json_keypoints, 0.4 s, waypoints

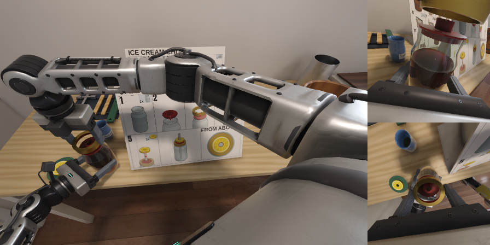R 462 92 172, 0 1 -100, -48 -88 -1, 73. L 469 86 52, 47 -86 -21, -88 -48 0, 80. Base. Head -29 49. Camera 108 -38 537, 57 -32 -76, -48 -88 0
{"right": {"points": [462.0, 90.5, 291.8, 484.6, 132.4, 172.2, 440.0, 50.7, 171.4]}, "left": {"points": [412.6, 188.5, 77.5, 425.4, 61.7, 52.4, 512.8, 109.6, 52.5]}, "base": [0.0, 0.0, 0.000], "head": [-0.505, 0.860]}

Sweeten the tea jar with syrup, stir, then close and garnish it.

{"right": {"points": [463.3, 90.7, 271.1, 485.1, 128.7, 151.5, 443.3, 54.5, 150.7]}, "left": {"points": [414.2, 189.1, 78.1, 434.3, 66.7, 52.3, 505.9, 105.4, 52.6]}, "base": [0.3, 0.0, 0.000], "head": [-0.500, 0.858]}
